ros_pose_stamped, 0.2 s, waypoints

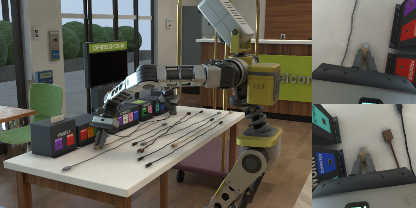R 516 -345 15, -1 -50 -87, -100 2 0, 14. L 534 391 16, 3 50 -87, 100 -6 0, 14. Base. Camera -417 1743 523, 44 -88 -20, -89 -45 0
right_pose: {position: {x: 0.5158, y: -0.3450, z: 0.0155}, orientation: {x: 0.675, y: -0.691, z: 0.181, w: 0.186}}
right_gripper: {position: 0.0138}
left_pose: {position: {x: 0.5340, y: 0.3909, z: 0.0157}, orientation: {x: -0.702, y: -0.663, z: -0.189, w: 0.178}}
left_gripper: {position: 0.0138}
base: {forward: 0.0000, left: 0.0000, turn_left: 0.000}

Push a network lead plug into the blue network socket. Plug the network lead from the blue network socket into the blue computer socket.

right_pose: {position: {x: 0.5138, y: -0.3437, z: 0.0331}, orientation: {x: 0.680, y: -0.686, z: 0.181, w: 0.185}}
right_gripper: {position: 0.0003}
left_pose: {position: {x: 0.5351, y: 0.3879, z: 0.0345}, orientation: {x: -0.706, y: -0.659, z: -0.190, w: 0.177}}
left_gripper: {position: 0.0000}
base: {forward: 0.0001, left: 0.0000, turn_left: 0.000}
